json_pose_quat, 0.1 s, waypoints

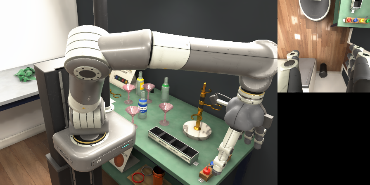R 537 195 413, 0 1 -100, -1 100 1, 152, tips 0 -93 176, 30 91 178, 0 91 178, -30 91 178. Base. Camera 729 -378 879, -64 61 -47, 68 73 3
{"arm": {"position": [0.537, 0.195, 0.413], "rotation": [0.001, -0.003, 1.000, 0.003], "gripper": 0.152, "thumb": [0.000, -0.093, 0.176], "index": [0.030, 0.091, 0.178], "middle": [0.000, 0.091, 0.178], "ring": [-0.030, 0.091, 0.178]}, "base": [0.000, 0.000, 0.000]}

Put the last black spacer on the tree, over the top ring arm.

{"arm": {"position": [0.536, 0.195, 0.414]}, "base": [-0.055, 0.000, 0.001]}
